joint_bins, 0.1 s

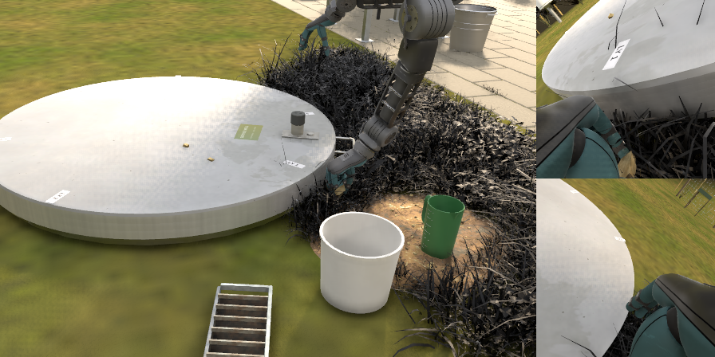R joints 10 17 -39 89 -5 -58 45, 509 -111 326, 0 0 -100, 100 0 0, 96, tips 15 -12 123, 21 106 124, 4 106 125, -13 107 122. L joints -25 12 -26 52 -70 -39 139, 113 309 49, -1 0 -100, -67 -74 1, 11, tips 15 -27 124, 15 -62 125, 6 -44 66, -11 -41 58. Torso joints 6. Base. Camera -569 1527 801, 54 -70 -46, -78 -63 3

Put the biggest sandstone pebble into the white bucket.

128 128 128 128 128 128 128 255 128 128 128 128 128 128 128 128 128 128 128 128 123 129 129 137 131 126 123 0 128 128 128 128 128 128 128 128 128 128 128 128 128 128 128 128
